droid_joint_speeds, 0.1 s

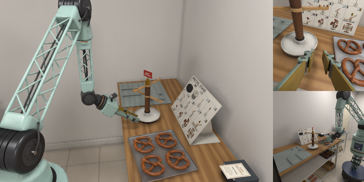R joints 22 50 135 -122 56 5, 557 -463 88, 10 -79 -60, -99 -13 1, 29. Torso joints 155. Base. Camera -530 -337 862, 88 -11 -47, -14 -99 -2

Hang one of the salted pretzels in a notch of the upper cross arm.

[0.01, -0.01, 0.01, -0.02, 0.00, 0.02, 0.84, 0.000, -0.281, -0.001, 0.00]
